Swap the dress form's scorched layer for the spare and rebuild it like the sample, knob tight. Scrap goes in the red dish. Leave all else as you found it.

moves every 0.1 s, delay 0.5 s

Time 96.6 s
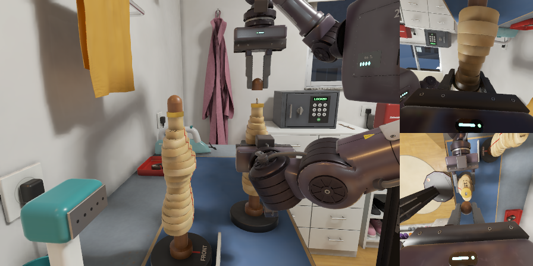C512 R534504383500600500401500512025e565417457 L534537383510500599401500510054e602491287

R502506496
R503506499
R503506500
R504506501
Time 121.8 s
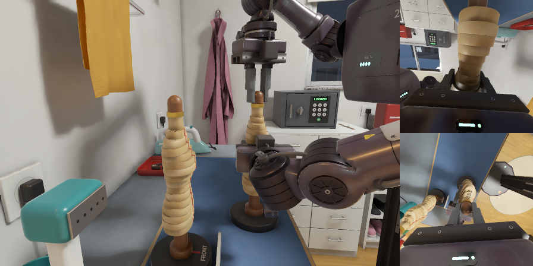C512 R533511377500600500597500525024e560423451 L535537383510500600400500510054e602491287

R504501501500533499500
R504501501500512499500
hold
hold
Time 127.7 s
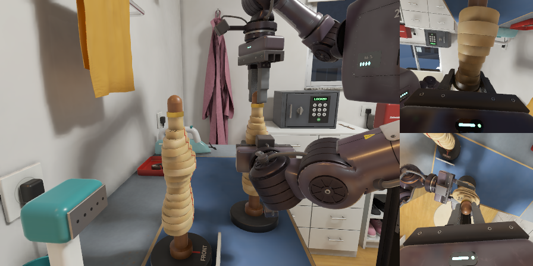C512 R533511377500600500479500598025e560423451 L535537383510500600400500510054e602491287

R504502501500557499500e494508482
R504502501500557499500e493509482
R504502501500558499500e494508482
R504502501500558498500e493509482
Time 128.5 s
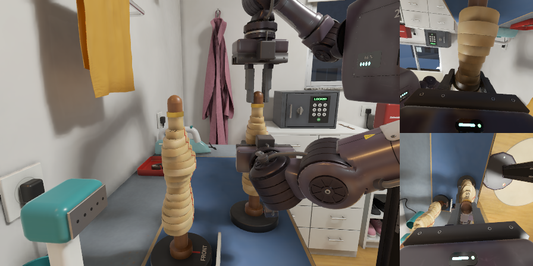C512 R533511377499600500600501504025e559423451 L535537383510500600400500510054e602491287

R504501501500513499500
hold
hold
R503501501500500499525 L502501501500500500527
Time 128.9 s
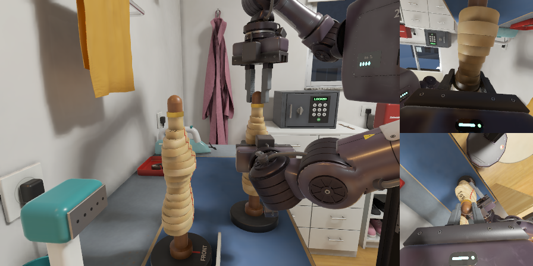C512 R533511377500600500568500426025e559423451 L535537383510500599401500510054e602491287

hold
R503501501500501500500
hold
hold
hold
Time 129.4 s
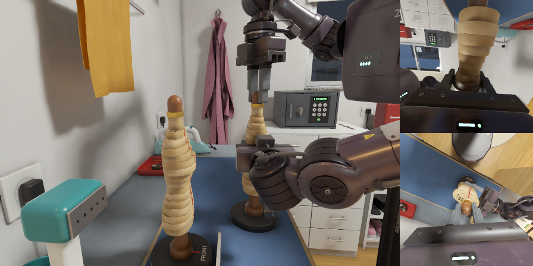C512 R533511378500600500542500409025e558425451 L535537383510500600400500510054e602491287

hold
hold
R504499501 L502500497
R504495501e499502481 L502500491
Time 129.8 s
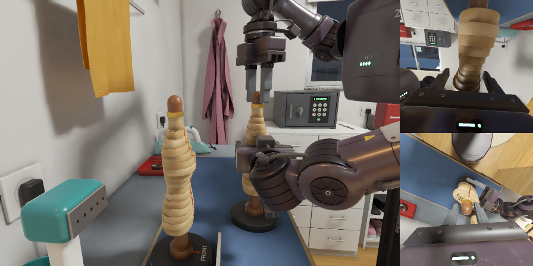C512 R533511377500600500542500409044e558425451 L535538383510500600400500510081e602491287

R504488501e504495481 L502501483
R505480502e506492482 L502501473
R506475507e506492486 L502500465
R508474512e509489490 L503499463
R510475517e511488494 L504498464500501501500
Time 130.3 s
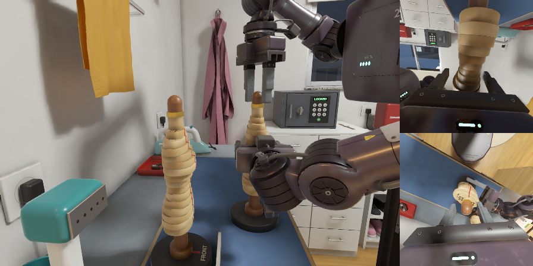C512 R533511378500600500542500409050e558425452 L535537383510500600400500510081e602491287

R511477521e508492497 L505498467
R510482520e503497496 L505498474500502500500
R508489515 L505498484
R506495509 L505499493
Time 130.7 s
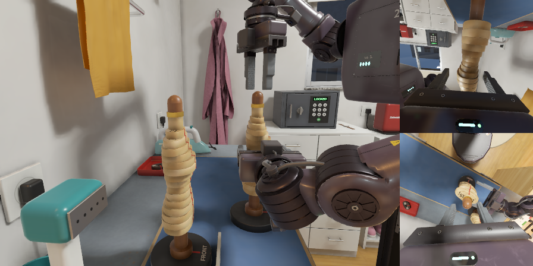C512 R533502379500600500542500409050e563419453 L535538371509500600400500509081e606489283

hold
R504501501500500499500
hold
hold
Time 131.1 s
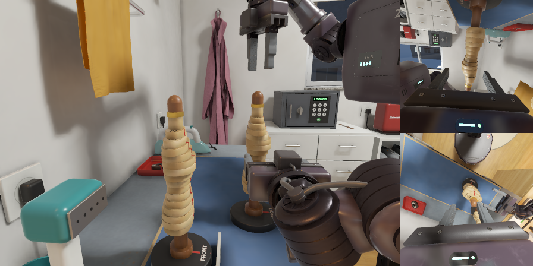C512 R536492386500600500542500409050e570413460 L535537354509500600400500509081e610487280

hold
hold
L504499506
hold
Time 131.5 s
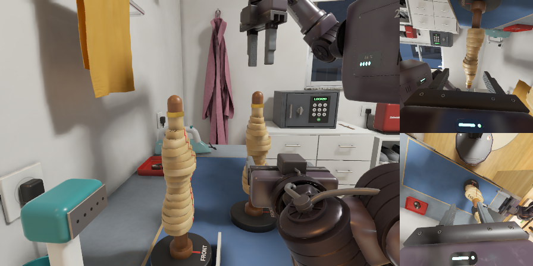C512 R536490388500600500542500409050e571412462 L535537351510500600400500510081e611487279

hold
L505498504
hold
hold
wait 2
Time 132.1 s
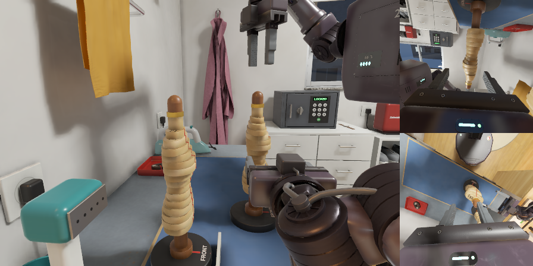C512 R536490388500600500542500409050e571412462 L535538352510500600400500510081e610487279

hold
hold
hold
hold
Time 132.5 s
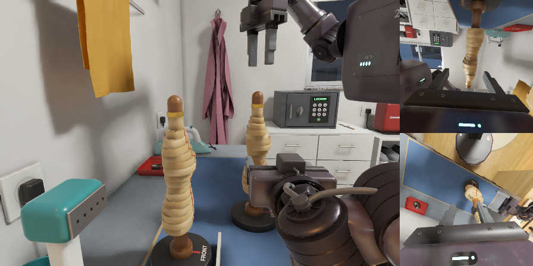C512 R536490388500600500542500409050e571412462 L535537352510500600400500510081e610487279

hold
hold
hold
hold
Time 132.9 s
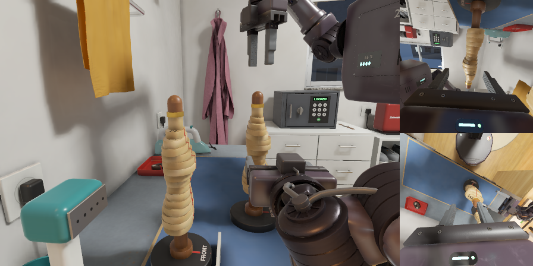C512 R536490388500600500542500409050e571412462 L535537352510500600400500510081e610487279

done
